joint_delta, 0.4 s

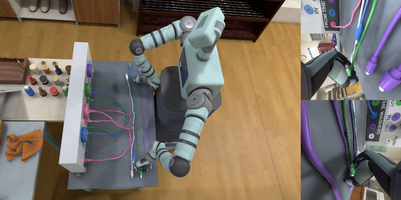R joints 87 1 -141 109 89 -109 169, 288 -167 1, 1 -66 -75, 100 2 0, 9, tips 14 25 91, 14 57 91, 5 36 62. L joints 54 81 -119 118 19 -89 122, 294 495 29, -3 66 -75, -100 -5 0, 5, tips 15 -26 90, 15 -50 91, 6 -38 53. Torso joints 326. Base. Camera 413 654 1382, -13 -42 -90, -99 5 12

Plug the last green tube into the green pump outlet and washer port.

R501515514514506478504498t501502500i500500500m500500500 L500500500500500501500495t500495498i501505498m500500500 B500500500
